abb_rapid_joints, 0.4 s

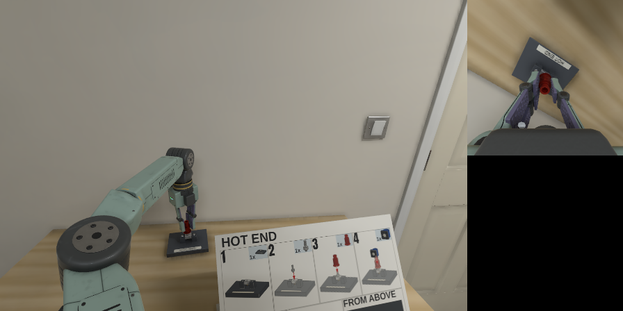R joints -34 105 97 55 73 93 -55, 882 73 889, 0 0 -100, -57 82 0, 20. Torso joints 602. Base. Camera 248 -12 1372, 93 -12 -34, -13 -99 0
MoveAbsJ [-34.3,105.0,97.4,55.5,73.3,92.7,-55.2], vmax, fine, tool0;
g_MoveTo 20.0;
Set_torso [601.8];
Set_base [0.0,0.0,0.0];

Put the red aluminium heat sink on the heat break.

MoveAbsJ [-34.4,103.5,94.5,55.4,76.3,94.2,-3.8], vmax, fine, tool0;
g_MoveTo 0.0;
